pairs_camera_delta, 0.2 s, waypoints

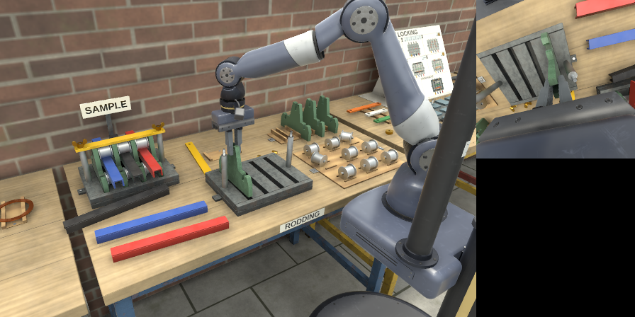R -12 -26 1032, 2 89 45, -87 24 -43, 14. Base. Camera 633, 0 -87 -50

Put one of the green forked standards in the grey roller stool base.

position x=-2 y=+1 z=+2 rotation rx=-0.3 ry=-0.2 rz=-0.7 grip=-14 | base forward=+0 left=+0 turn_left=+0.0
